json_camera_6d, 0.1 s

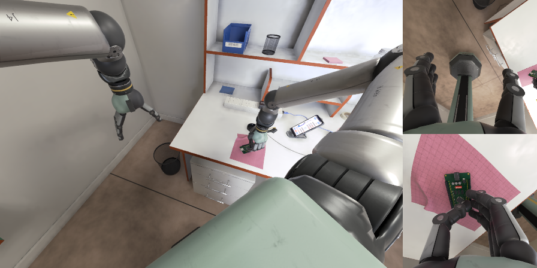R 285 73 749, 0 67 74, 31 71 -64, 0, tips 0 -6 145, 23 2 145, 0 8 148, -23 3 146. L -235 -34 513, 0 67 74, 85 -39 35, 126, tips 0 76 145, 23 -74 147, 0 -74 147, -23 -74 147. Base. Camera 650, 0 -67 -74
{"right": {"position": [0.285, 0.073, 0.749], "rotation": [0.952, -0.231, 0.202, 0.306, 0.708, -0.637], "gripper": 0.000, "thumb": [0.000, -0.006, 0.145], "index": [0.023, 0.002, 0.145], "middle": [0.000, 0.008, 0.148], "ring": [-0.023, 0.003, 0.146]}, "left": {"position": [-0.235, -0.034, 0.513], "rotation": [-0.522, -0.632, 0.573, 0.853, -0.386, 0.351], "gripper": 0.126, "thumb": [0.000, 0.076, 0.145], "index": [0.023, -0.074, 0.147], "middle": [0.000, -0.074, 0.147], "ring": [-0.023, -0.074, 0.147]}, "base": [0.000, 0.000, 0.000]}

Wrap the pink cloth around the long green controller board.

{"right": {"position": [0.281, 0.066, 0.757], "rotation": [0.952, -0.231, 0.202, 0.307, 0.708, -0.637], "gripper": 0.000, "thumb": [0.000, -0.006, 0.144], "index": [0.023, 0.004, 0.147], "middle": [0.000, 0.006, 0.147], "ring": [-0.023, 0.005, 0.147]}, "left": {"position": [-0.235, -0.034, 0.513], "rotation": [-0.522, -0.632, 0.573, 0.853, -0.386, 0.351], "gripper": 0.126, "thumb": [0.000, 0.076, 0.145], "index": [0.023, -0.074, 0.147], "middle": [0.000, -0.074, 0.147], "ring": [-0.023, -0.074, 0.147]}, "base": [0.000, 0.000, 0.000]}
